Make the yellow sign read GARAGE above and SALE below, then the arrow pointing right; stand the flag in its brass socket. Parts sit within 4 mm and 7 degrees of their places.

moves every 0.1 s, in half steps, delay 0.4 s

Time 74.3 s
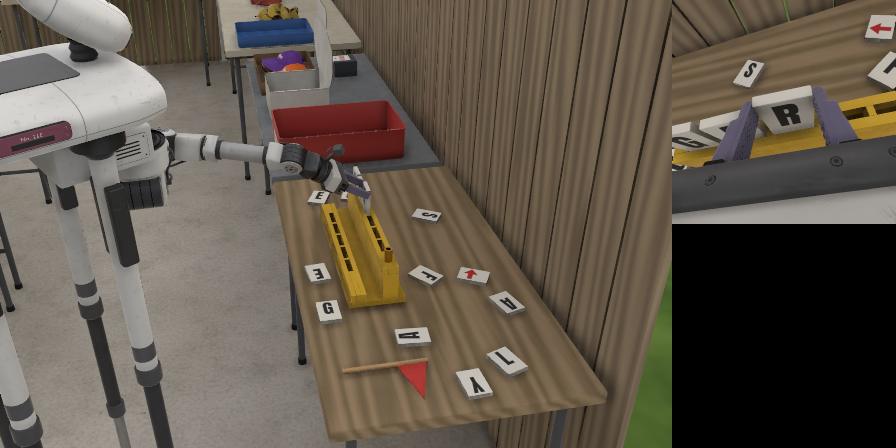C531 R514740697584551517517505402055e376701691

R500518503495500497500
R500514503494500499510
R500508503497500500503
hold
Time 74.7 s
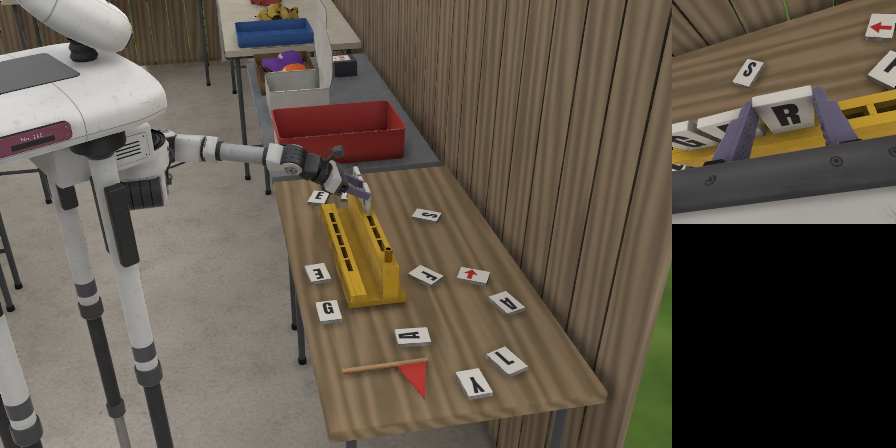C531 R514741697585551517517503402055e376702690

hold
hold
hold
R500500500
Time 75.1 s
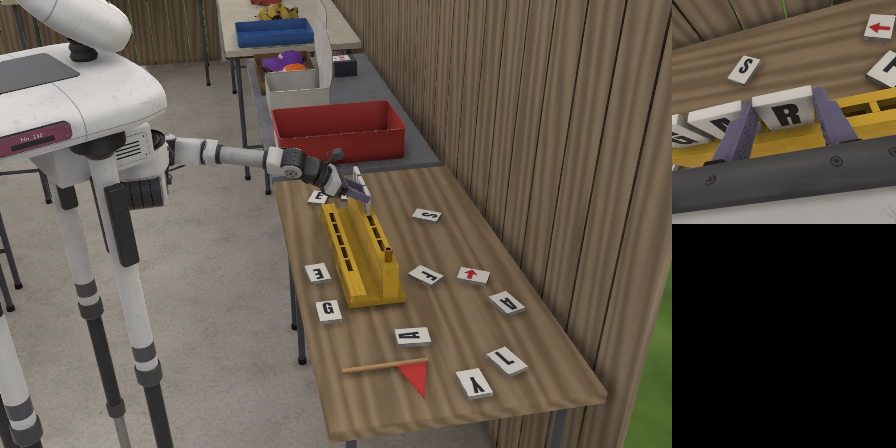C531 R514743697585550515517500402056e375703690

hold
hold
R482490497
R467480488504502502500
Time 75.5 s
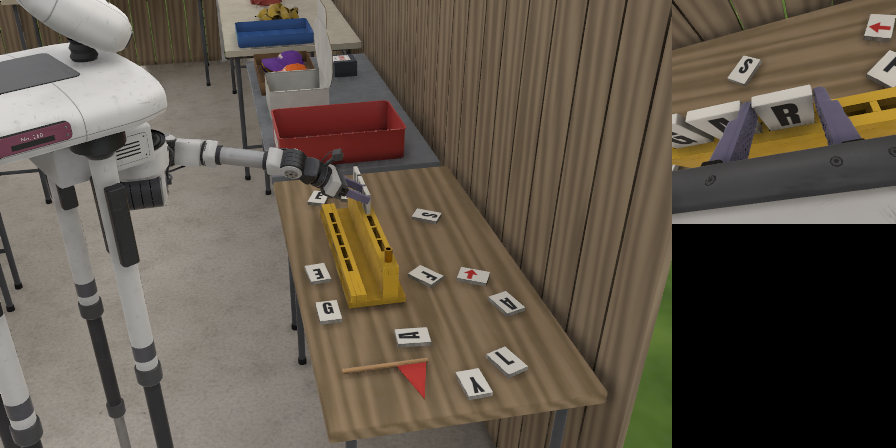C531 R514743697585550515517501402058e375703690

R468480467519512505500
R480486441537524511512e489458506
R495496419554536515500e516452510
R510504403565544516500e541452512
R517510398569546518500e560450513
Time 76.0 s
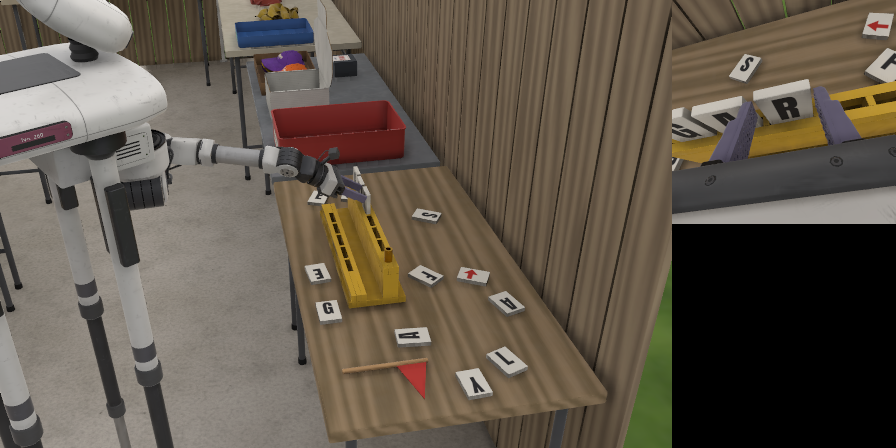C531 R510740695585550516516504401058e371701690

R518510397569548518500e571442511
R518510397568550516500e580440506
R517510398568550516500e592434499
R517512398568550516500e608426489
